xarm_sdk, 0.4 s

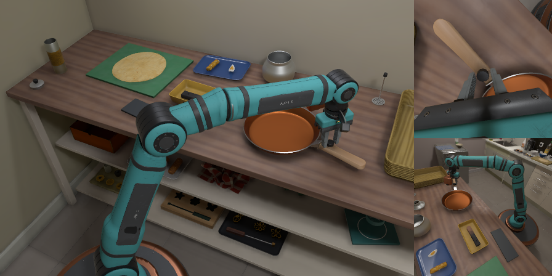R 792 -310 77, 0 0 -100, -92 39 0, 34. Camera -132 -831 1034, 45 58 -67, 75 -66 -7
arm.set_servo_cartesian([792.4, -309.8, 76.6, -180.0, -0.3, -112.7])
arm.set_gripper_position(259)

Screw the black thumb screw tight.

arm.set_servo_cartesian([792.7, -309.1, 76.2, -179.9, -0.2, -72.1])
